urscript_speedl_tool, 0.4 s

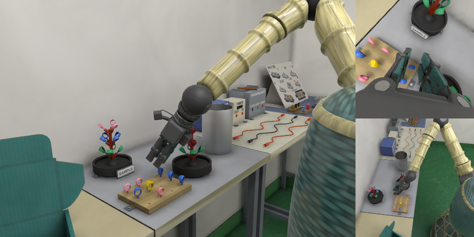R -70 355 879, -52 82 22, 40 0 92, 28. Camera 1261, -1 26 97, 100 2 0

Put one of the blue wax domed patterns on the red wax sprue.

speedl(in_tool([-0.004, 0.002, 0.005, 0.00, 0.00, 0.00]), a=5)
rq_move(191)
